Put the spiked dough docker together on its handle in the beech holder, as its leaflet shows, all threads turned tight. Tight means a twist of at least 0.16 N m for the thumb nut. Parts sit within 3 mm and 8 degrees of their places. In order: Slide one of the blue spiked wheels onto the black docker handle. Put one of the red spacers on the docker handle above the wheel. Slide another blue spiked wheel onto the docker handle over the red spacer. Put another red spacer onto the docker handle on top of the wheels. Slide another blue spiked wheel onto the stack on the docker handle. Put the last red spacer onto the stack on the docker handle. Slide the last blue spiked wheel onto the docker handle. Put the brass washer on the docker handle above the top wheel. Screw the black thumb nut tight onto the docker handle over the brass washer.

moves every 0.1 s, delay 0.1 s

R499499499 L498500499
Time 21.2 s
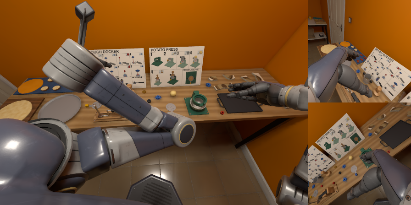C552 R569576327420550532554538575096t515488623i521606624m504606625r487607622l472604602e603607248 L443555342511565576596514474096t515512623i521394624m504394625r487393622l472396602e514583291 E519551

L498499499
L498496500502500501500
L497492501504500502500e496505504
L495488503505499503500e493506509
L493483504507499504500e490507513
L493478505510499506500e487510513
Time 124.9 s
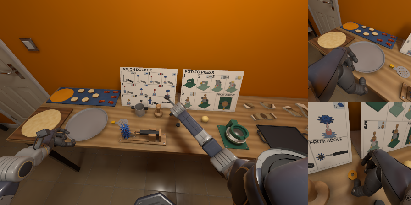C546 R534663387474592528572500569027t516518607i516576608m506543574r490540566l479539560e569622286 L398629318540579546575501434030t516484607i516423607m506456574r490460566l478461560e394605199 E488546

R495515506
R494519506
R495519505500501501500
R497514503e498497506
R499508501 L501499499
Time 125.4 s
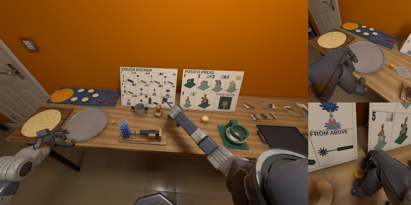C546 R531672390473592528573500568027t516518607i516576608m506543574r490540566l479539560e566621290 L398629318540579546575501434030t516484607i516423607m506456574r490460566l478461560e394605199 E488546

R501503500
hold
hold
Rt501504500i501496500
Rt501508500i501495500
Rt500503499i500497499m500500499r500500499l500500499
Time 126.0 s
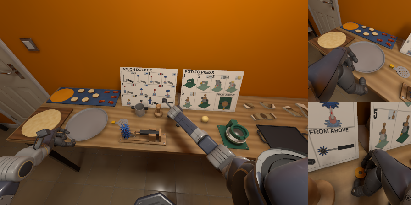C546 R531672391473592528573500568024t517520606i517574608m506543574r490540566l479539560e566621290 L398629318540579546575501434030t516484607i516423607m506456574r490460566l478461560e394605199 E488546

R500501499t500504499i500496499m500500497r500500497l500500498
R500500499t500504499i501495499l501500497
R501494498i501496499m500500497r500500497l501501497
R503486496t500505499i500496499m500500497r500500497
R506478490t500504499i500496499m500500497r500500497l501501498
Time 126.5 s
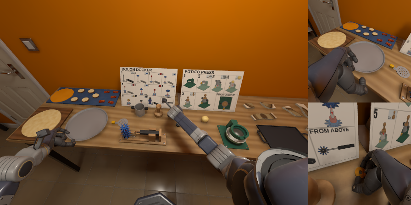C546 R531670390473592528573500568014t517527605i517568606m506543570r490540562l479540556e567621289 L398629318540579546575501434030t516484607i516423607m506456574r490460566l478461560e394605199 E488546

R506472484500499500500t500502500i500498500m500500497r500500497l500500498
R491473477500497500500m500500497l500500498
R472478472500495500500t500503499i500497499m500500497r500501498l500500498e498505491
R462481471500492500500m500500497l500501498e496503494
R459482473500488500500t501504499i501496499m500501498r500501498e496503496
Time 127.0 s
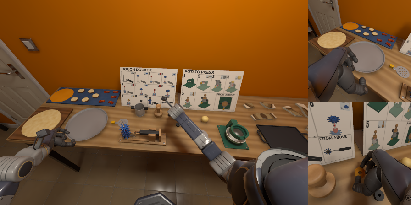C546 R525658379472592527569500572014t517527606i517567607m506543566r490540559l479540553e567625283 L398629318540579546575501434030t516484607i516423607m506456574r490460566l478461560e394605199 E488546

R458483474500484500500i501495498m500501498l500501499e497502498
R459484474500483500500i500496499r499501499l500501499e497501500
R461484475500483500500i500495499m500501499e498499503
R461485476500482500500t499503499i500497500m500501500r499502500
R461485477500482500500m500500502r500501501l500500501
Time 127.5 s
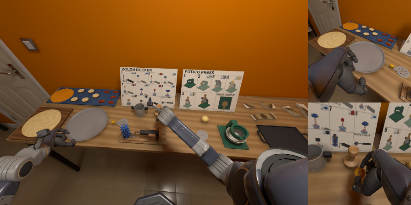C546 R502649365466592517544500590014t518527606i517567608m506545563r490541557l478542551e566625283 L398629318540579546575501434030t516484607i516423607m506456574r490460566l478461560e394605199 E488546

R461485477500482501500t500503499l501499502
R460485476499482501500m500499503r500500502e496493515
R459484475499483500500e494491520
R459484476500484500500i501497498e490491520
R460485476500486501500e487491520
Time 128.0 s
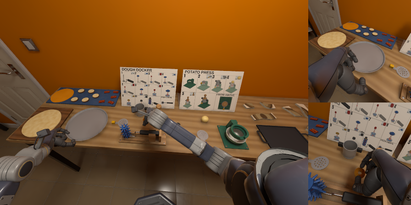C546 R479641351462593504512500599014t517527606i517567608m506544566r490542559l479541553e562621292 L398629318540579546575501434030t516484607i516423607m506456574r490460566l478461560e394605199 E488546

R466487479500490501500
R472490483500493501500
R480492488
R488494492500499500500
R495497496r500499500
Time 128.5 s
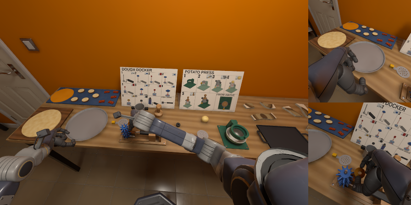C546 R463635341461592499498500600014t517527607i518567607m506544567r490542559l479541553e554618299 L398629318540579546575501434030t516484607i516423607m506456574r490460566l478461560e394605199 E488546

R499499498
hold
hold
hold
R495500499500500503500
R488500499499500506500
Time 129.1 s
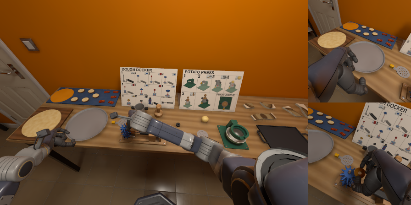C546 R460635341460592499497500600014t517527607i518567607m506544567r490541559l479541553e553618299 L398629318540579546575501434030t516484607i516423607m506456574r490460566l478461560e394605199 E488546

R487500499499500506500
R488500499500500504500
R492501499500500502500e497498503
R496501499e499498503
R500502499
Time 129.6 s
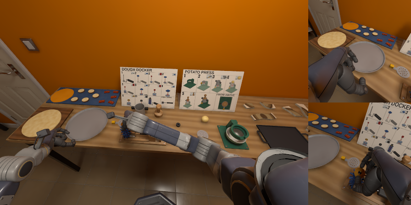C546 R454636341454589498497501600014t517527607i518567607m506544567r490541559l479541553e551618299 L398629318540579546575501434030t516484607i516423607m506456574r490460566l478461560e394605199 E488546

R501504499
R502505499
R502505499
R501506499
R501508499
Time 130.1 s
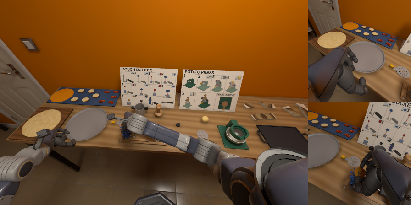C546 R454639341454589498497501600014t517527607i518567607m506544567r490541559l479541553e551619298 L398629318540579546575501434030t516484607i516423607m506456574r490460566l478461560e394605199 E488546

R501507499
R501504499
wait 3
Rt500501500i500499500
Rt499500500i500499500
Rt500498500i500502500
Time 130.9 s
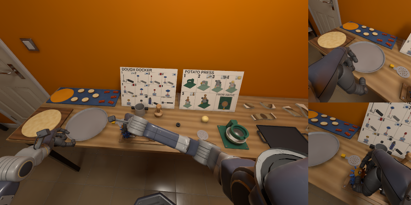C546 R454641340454589498497501600014t517527607i518567607m506544567r490541559l479541553e552620296 L398629318540579546575501434030t516484607i516423607m506456574r490460566l478461560e394605199 E488546

Rt500497500i500503500
Rt499494500i499506500m500500501r500500501l500500501
Rt499492500i499507500m500500504r500499503
Rt499494500i499506500m500500506r500499505l500499502
Rt500497500m500500505r500499505
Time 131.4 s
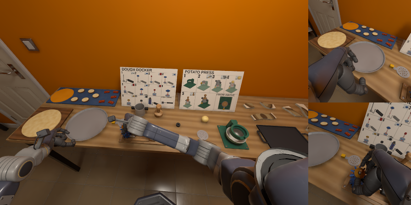C546 R454641340454589498497501600025t516519607i517574608m506544569r490541561l478541554e552620296 L398629318540579546575501434030t516484607i516423607m506456574r490460566l478461560e394605199 E488546

Rm500500503r500500502l500500502
Rm500500502r500500502l500500502
R502496500
R502490500l500500502
R501482499
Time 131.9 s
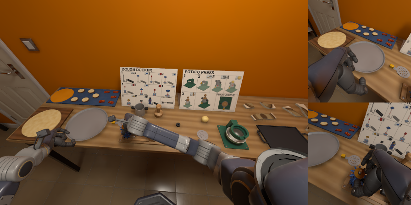C546 R454640341454589498497501600028t516517607i516576608m506544574r490540566l478540557e551620297 L398629318540579546575501434030t516484607i516423607m506456574r490460566l478461560e394605199 E488546

R501474498e497490513
R501473499e497489514
R501478499e496491511
R501486499l501499501
hold
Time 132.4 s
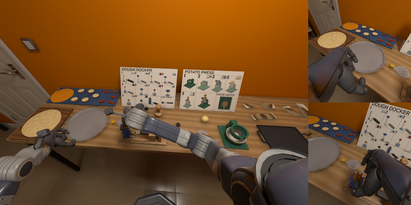C546 R454628340454589498497501600028t516517607i516576608m506544574r490540566l478540559e549615303 L398629318540579546575501434030t516484607i516423607m506456574r490460566l478461560e394605199 E488546

hold
hold
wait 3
R502500500
hold
hold
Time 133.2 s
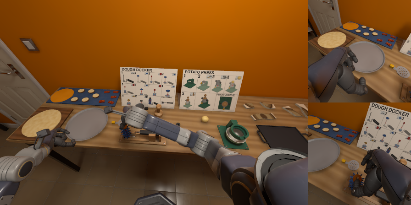C546 R454628341454589498497501600028t516517607i516576608m506544574r490540566l479539559e550615303 L398629318540579546575501434030t516484607i516423607m506456574r490460566l478461560e394605199 E488546

hold
Rt500500501i500501502m500500501
Rt501496508i500507510m499501512
Rt502486516i502518517m499509532
Rt499476515i504523514m499538547
Rt499476507i507519505m501559536
Rt499486501i504507500m501545517
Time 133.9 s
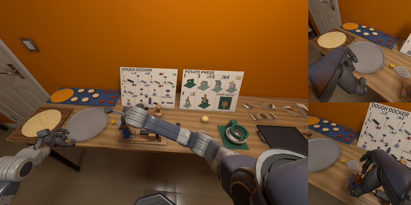C546 R454628341454589498497501600089t516492624i522603625m505589626r490540566l479539559e550615303 L398629318540579546575501434030t516484607i516423607m506456574r490460566l478461560e394605199 E488546

Rt499493499i503503499m501528502
hold
hold
hold
R510501501500498499500t500508501i501493500m500492499
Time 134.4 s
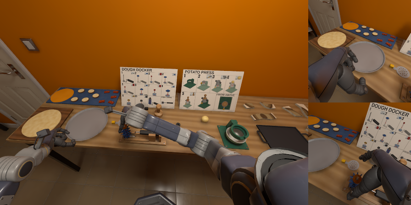C546 R454628341454589498497501600096t515488623i523603625m506606626r490540566l479539559e550615303 L398629318540579546575501434030t516484607i516423607m506456574r490460566l478461560e394605199 E488546

R521504504501495498500t500512501i501489500m500489499
R532507508501492497500t500515501i500489500m500488500
R541509510500489495500t500513500i500490499m500487500e533503489
R544510511501486494500t500513500i500489500m500487500e535500489
R544510511502484493500t500513500i500488500m500488500e533498489
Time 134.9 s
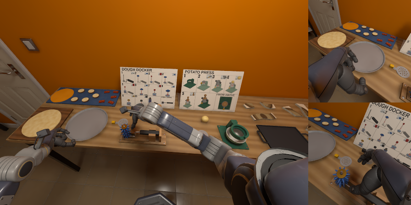C546 R475633346464593491477500597060t515510624i524584625m506584625r490540566l479539559e564617297 L398629318540579546575501434030t516484607i516423607m506456574r490460566l478461560e394605199 E488546

R541510510502484493500t500505500i500494500e530496490
R539509510502484493500t500511499i500495499m500496499r500500499l500500499
R538509510503484493500t500501500i500497500m500497500r500500501l500500501
R537509509503484494500t500503500i500497500m500496500l500500501
R537510509504484494500t501514498i499492500m500492499r500500499l500500499
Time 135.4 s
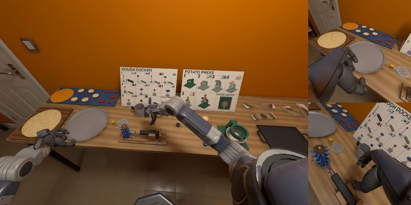C546 R494638351478597487451500587045t515517624i524577625m506577625r490540566l479539560e579615291 L398629318540579546575501434030t516484607i516423607m506456574r490460566l478461560e394605199 E488546

R537510508504484494500t500501500i500499500m500498500r500500499l501500500e521491494
R537511508504484494500t500511498i500494499m500495499r500500499l500500499e520490494
R538510509505484494500t499493501i501503500m500503501r500500501l500500501e518491493
R539512508505484494500e516493492
R540513508506485495500i500504501e515494492
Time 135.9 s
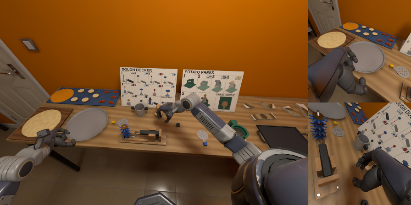C546 R515644357492599491427500568038t515521624i524574625m506575625r490540566l479539560e589610287 L398629318540579546575501434030t516484607i516423607m506456574r490460566l478461560e394605199 E488546

R542515509506485496500
R542517509505485496500
R536517508504488497500
R528515506504492498500
R519513503502495498500
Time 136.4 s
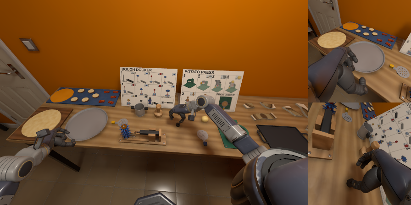C546 R536653362499600500413499550042t515519624i524576626m506576625r490540566l479539560e594609283 L398629318540579546575501434030t516484607i516423607m506456574r490460566l478461560e393605199 E488546

R511511501501498499500
R505507500
R501502500500500500500
hold
R500499499
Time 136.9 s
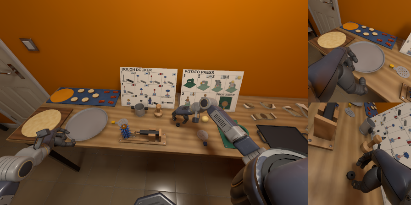C546 R539656363500600500412500548042t515519624i524576626m506576625r490540566l479539560e594610282 L398629318540579546575501434030t516484607i516423607m506456574r490460566l478461560e393605199 E488546

hold
hold
R499499498
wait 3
R501508500
R501517501
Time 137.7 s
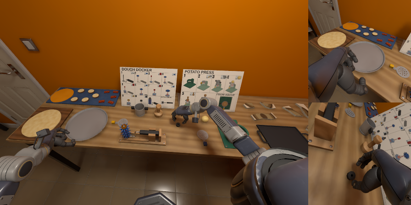C546 R539659363500600500412500548042t515519624i524576626m506576625r490540566l479539560e593610282 L398629318540579546575501434030t516484607i516423607m506456574r490460566l478461560e393605199 E488546

R500521500e496503500
R500521499
R500516498
R500509499
R500503499
